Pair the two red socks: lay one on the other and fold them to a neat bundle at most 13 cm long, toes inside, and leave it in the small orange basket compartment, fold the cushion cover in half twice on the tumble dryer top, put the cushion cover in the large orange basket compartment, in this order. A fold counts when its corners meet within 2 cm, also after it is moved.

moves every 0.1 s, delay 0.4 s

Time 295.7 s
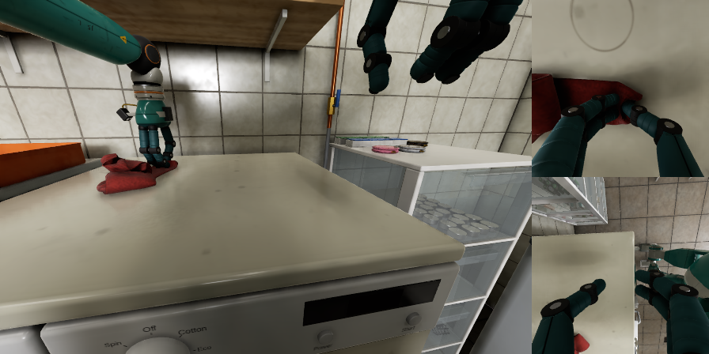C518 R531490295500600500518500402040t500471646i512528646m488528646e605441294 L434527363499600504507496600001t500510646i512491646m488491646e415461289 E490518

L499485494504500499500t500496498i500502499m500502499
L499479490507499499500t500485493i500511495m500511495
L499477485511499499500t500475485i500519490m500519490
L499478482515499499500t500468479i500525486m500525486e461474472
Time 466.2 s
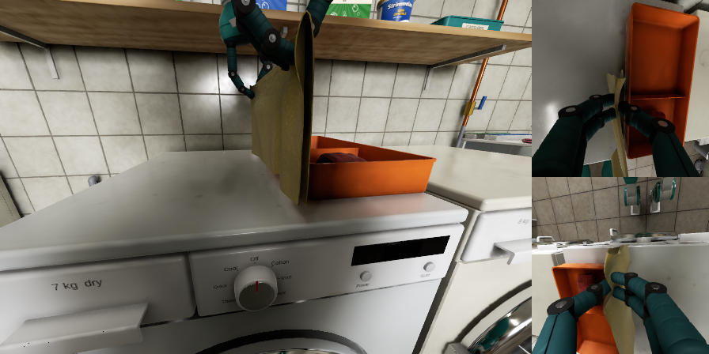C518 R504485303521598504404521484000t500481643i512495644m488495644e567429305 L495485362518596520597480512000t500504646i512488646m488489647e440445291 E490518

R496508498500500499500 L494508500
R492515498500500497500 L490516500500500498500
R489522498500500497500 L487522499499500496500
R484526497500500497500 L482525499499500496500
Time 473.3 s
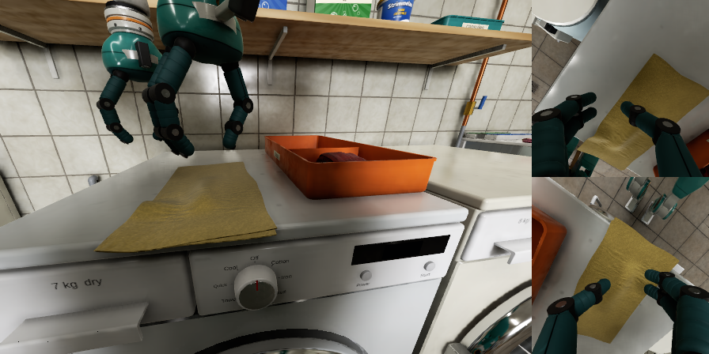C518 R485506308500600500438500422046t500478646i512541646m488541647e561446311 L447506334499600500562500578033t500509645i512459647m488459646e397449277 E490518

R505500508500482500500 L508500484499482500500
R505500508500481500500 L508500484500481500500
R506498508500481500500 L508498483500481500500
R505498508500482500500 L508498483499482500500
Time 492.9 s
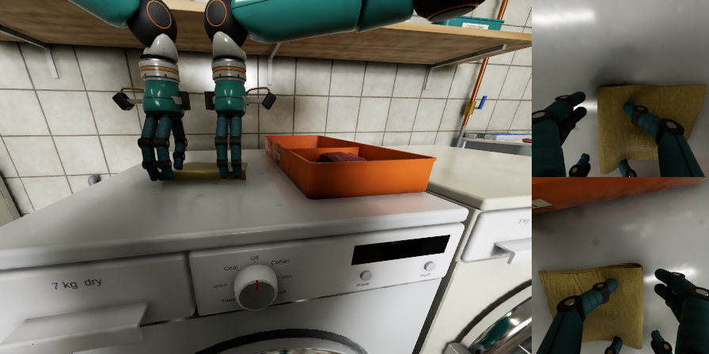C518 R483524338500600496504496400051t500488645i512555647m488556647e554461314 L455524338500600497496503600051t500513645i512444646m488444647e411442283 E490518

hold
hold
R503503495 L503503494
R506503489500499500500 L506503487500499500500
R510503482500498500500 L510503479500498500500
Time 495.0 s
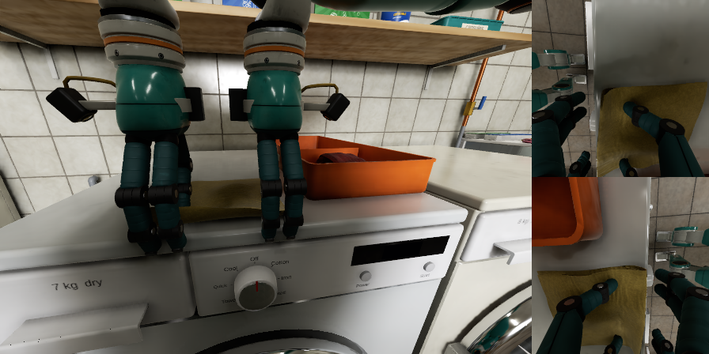C518 R502527302497599513517514402051t500487645i512555647m488556647e576458312 L474527298497599513483487598052t500513645i512444646m488444647e415426278 E490518

R502504489508500501500 L501504488508500501500
R502504494504500500500
R501503497 L500503497
hold
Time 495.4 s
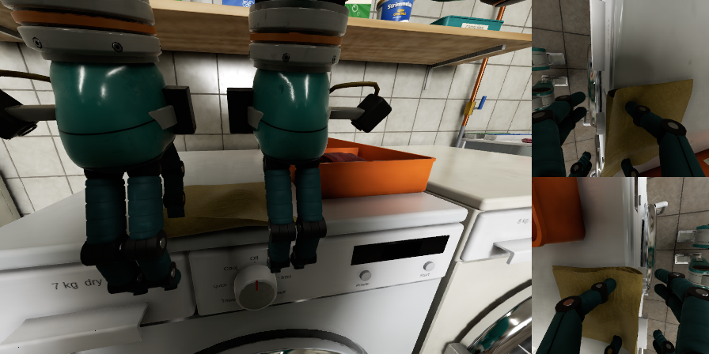C518 R503527295494594534515534407053t500486646i512555647m488556647e570457313 L475528291494594534485466593054t500516646i512444646m488444647e424421278 E490518

hold
Li500510500m500510500
Li500520500m500520500
Li500517502m500517502
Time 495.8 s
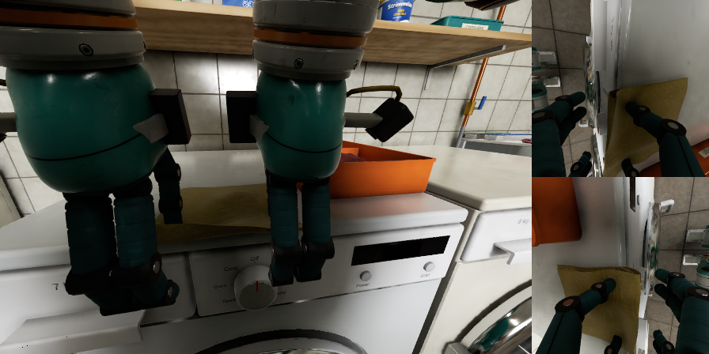C518 R503527293494592538515538409054t500485646i512555647m488556647e568457313 L476528290494593537485462591054t500516646i512444646m488444647e426421279 E490518

Li500515501m500515501
Li500514501m500514501
Li500515500m500515500
Li500515499m500515499
Li500514499m500515499
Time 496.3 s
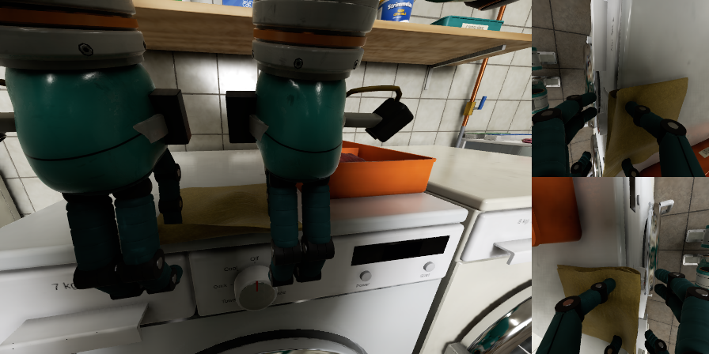C518 R503527293494592537515538409054t500485646i512555647m488556647e568457313 L476528290494593537485462591037t500516646i512462648m488462648e426421279 E490518

Li500514498m500515498
Li500514497m500515497
Li500514497m500514496
hold
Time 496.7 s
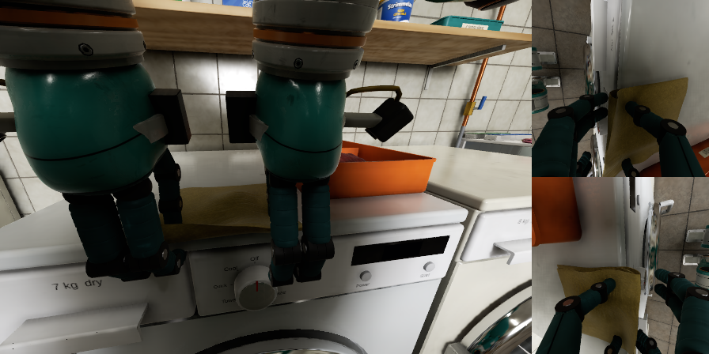C518 R503527293494592537515538409054t500485646i512555647m488556647e568457313 L476528290494593537485462591021t500516646i512478647m488478648e426421279 E490518

hold
Lm500507498
Ri500491500m500492500
Ri500480500m500480500
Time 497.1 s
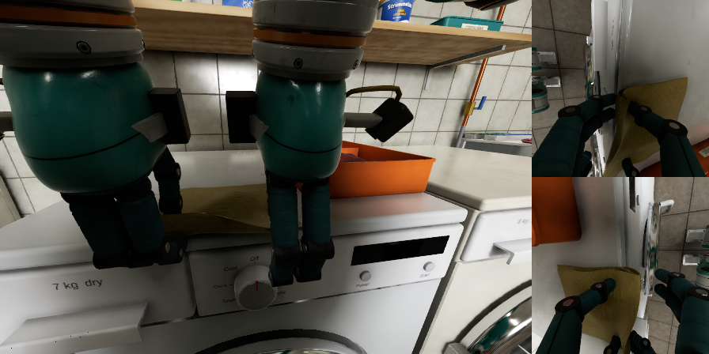C518 R503527293494592538515538409054t500485646i512555647m488556647e567457313 L476528290494592538485462591012t500518646i512490646m488489646e426421279 E490518

Ri500483501m500484502
Ri500485501m500484501
Ri500487501m500486501
Ri500486501m500485500
Ri500486500m500485500
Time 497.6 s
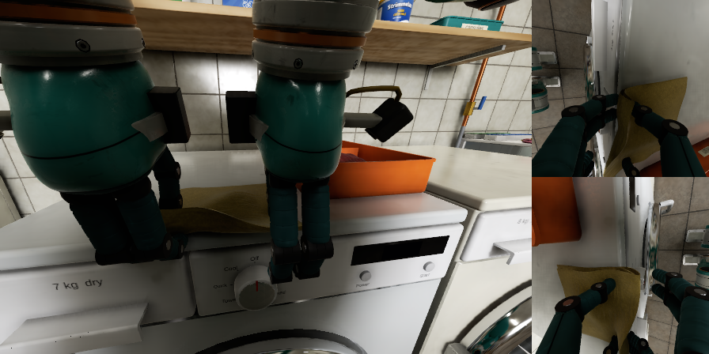C518 R503527293494592538515538409042t500485646i512544647m488545647e567457313 L476527290494592538485462591010t500518647i512492646m488491646e426421279 E490518

Ri500486499m500485499
Ri500485498m500485498
Ri500485497m500485497
Ri500485496m500485496
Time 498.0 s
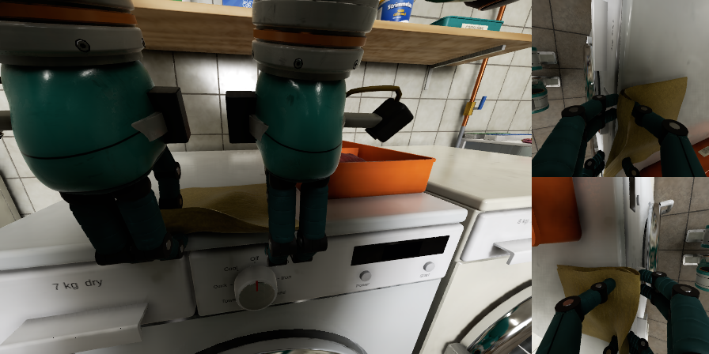C518 R503527293494592538515538409026t500485646i512528648m488528648e567457313 L476527290494592538485462591010t500518647i512492646m488491646e426421279 E490518

hold
Ri500490497m500490497
hold
R500503501t500508497i500497499m500496499 Lt500497499i500502501m500503501
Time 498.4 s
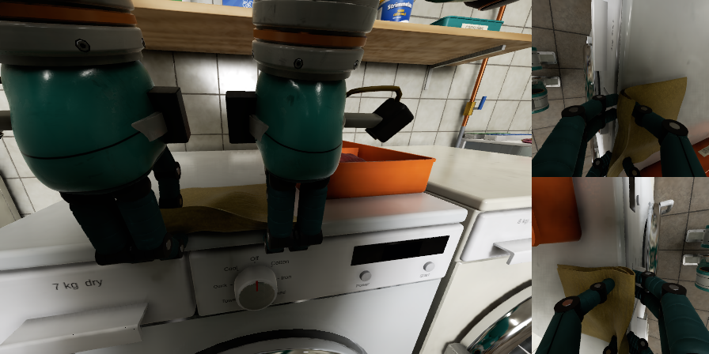C518 R503527293494592538515538409016t500482647i512516647m488515647e567457313 L476527290494592538485462591010t500518647i512492646m488491646e426421279 E490518

R500502501t500519492i500489495m500488495 L499503500i500503501
R500500501t500529485i500481491m500480490 L499501500i500504500m500504500
R500498501t500531483i500478489m500477488 L499498501i500507499m500507499
R500496502m500479490 L500495502t500498499i500507499m500507499
R500492503498499500500t500528485i500483492m500482491 L500490504t500498499i500506499m500507499
R500489505497499500500 L499487506498500500500t500493498i500504498m500505498
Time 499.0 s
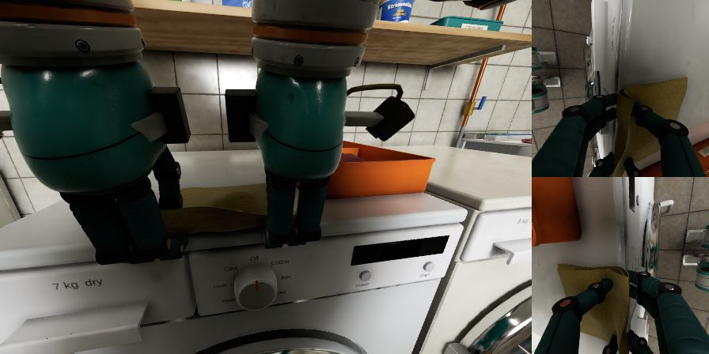C518 R503527293494592538515538409011t500483646i512511646m488511647e567457313 L476527290494593537485462591011t500519646i512491647m488491648e426421278 E490518

R499484509497500500500 L499483508497500499500t500482493i500511494m500511494e490487487
R499481510497500499500 L498481510497500499500t500472486i500518489m500518489
R499484508497500499500 L498485508t500471484i500520489m500520488
R499490506 L499491506498500500500
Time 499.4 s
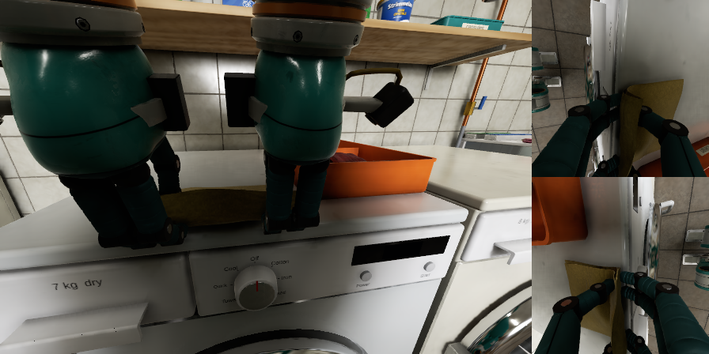C518 R503524294493593536516537408004t500486644i512506644m488507644e570454312 L476524291494593536485463592004t500518646i512497647m488497647e423418276 E490518

R499495504 L500495503
L500498501
hold
hold
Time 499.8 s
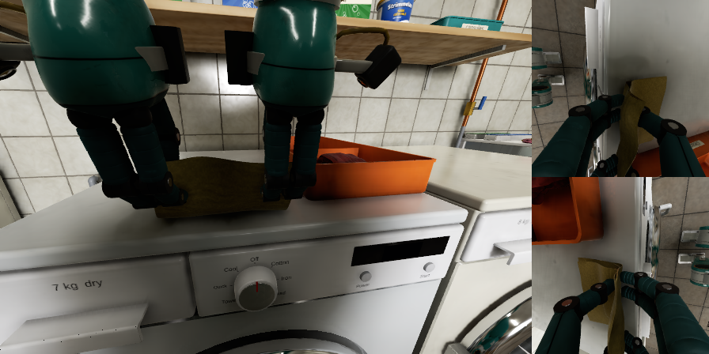C518 R503517298494594532516533407004t500486644i512507644m488507644e573450311 L475517294495594533484467593000t500515645i512499645m488498646e419415271 E490518

R500496502 L499496503
R499490506 L499490506501500500500e491502497
R498482511501500500500 L498482510e485503495
R498475515 L497476514501500500500e485500492
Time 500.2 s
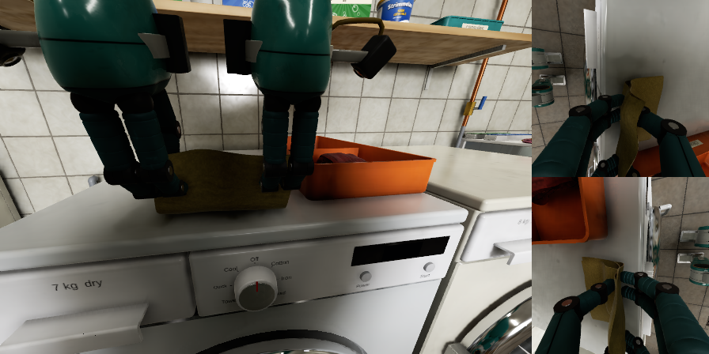C518 R502516298494594532516533407004t500486644i512507644m488507644e573450311 L475516295494595532484468593000t500515645i512499645m488498646e419414271 E490518

R497469518502500500500 L497470518502500500500e484501492
R497468520502500501500 L497467518502500500500e485501492
R497466520503501501500 L497466518503500500500e490497490
R497465519503501500500 L497465518504500501500e492498492
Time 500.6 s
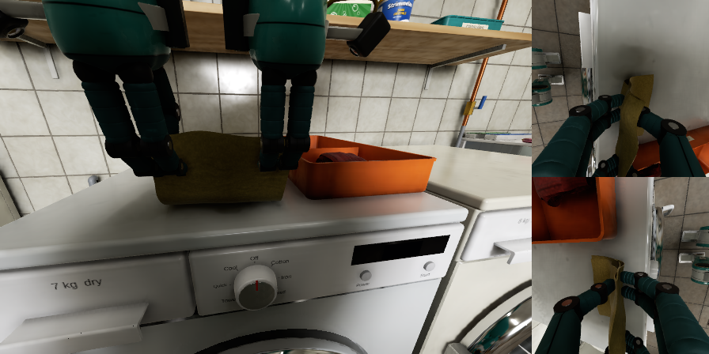C518 R502508303494594533516534407004t500486644i512507644m488507644e575445309 L474509299494594533484466593000t500515645i512499645m488498646e414414268 E490518

R498464516504500500500 L497464516505500501500e491500494
R498462514506500501500 L497463514506500501500e492501495
R498463512508500501500 L498463512507500502500e494500496
R499466510508500501500m500483492 L498466509508500502500
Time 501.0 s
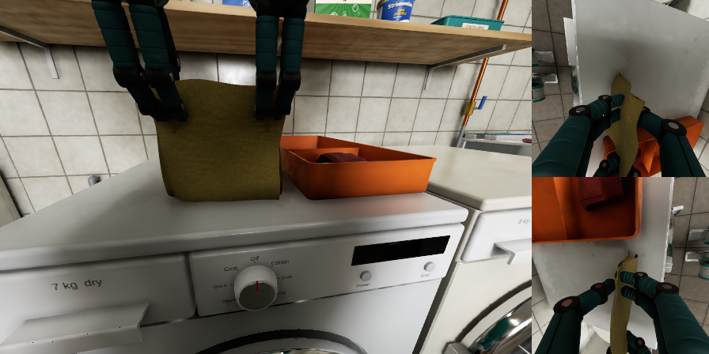C518 R500493312494593537515537409004t500486644i512506644m488507644e577438307 L473493307494593537484462591000t500515645i512499645m488498646e408414265 E490518

R499474506506500501500 L499474506506500501500
R500485504504500501500 L499484504504500500500e498500498
R500493502 L499493503
hold
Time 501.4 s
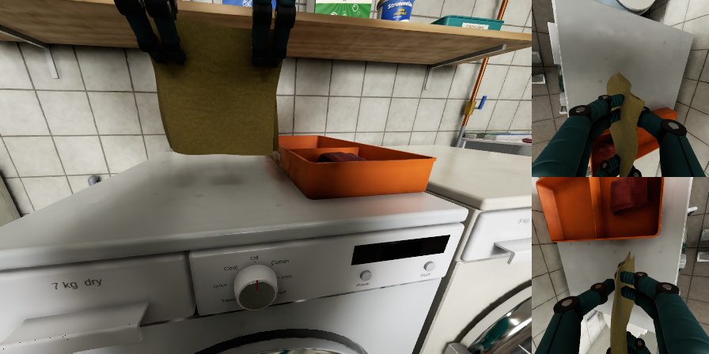C518 R499477317492588546515547413004t500486644i512506644m488507644e578431304 L472477313492588546485453587000t500515645i512499645m488498646e406413262 E490518

hold
L500500499
hold
hold
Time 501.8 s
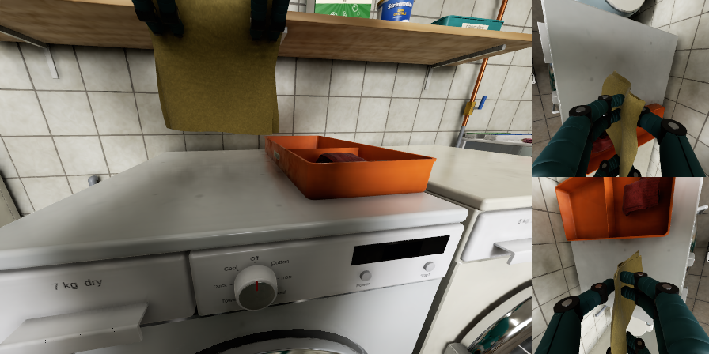C518 R499473319491587549515550415004t500486644i512506644m488507644e578430303 L472473314492587549485450585000t500515645i512499645m488498646e405413262 E490518

hold
hold
hold
hold
